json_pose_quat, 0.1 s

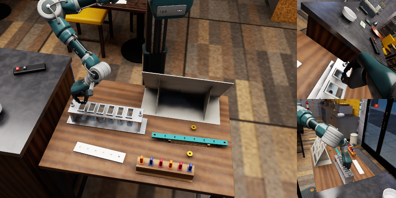R 310 -435 138, 0 0 -100, -31 -95 0, 2, tips 15 34 125, 16 59 126, 6 44 66, -10 41 59, -22 41 53. Base. Camera 1160 -297 1099, -64 14 -75, 17 98 4
{"arm": {"position": [0.310, -0.435, 0.138], "rotation": [0.000, -0.988, 0.156, 0.000], "gripper": 0.002, "thumb": [0.015, 0.034, 0.125], "index": [0.016, 0.059, 0.126], "middle": [0.006, 0.044, 0.066], "ring": [-0.010, 0.041, 0.059], "little": [-0.022, 0.041, 0.053]}, "base": [0.000, 0.000, 0.000]}

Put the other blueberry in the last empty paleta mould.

{"arm": {"position": [0.304, -0.438, 0.127], "rotation": [0.000, -0.988, 0.156, 0.002], "gripper": 0.000, "thumb": [0.016, 0.042, 0.123], "index": [0.017, 0.053, 0.124], "little": [-0.021, 0.041, 0.053]}}
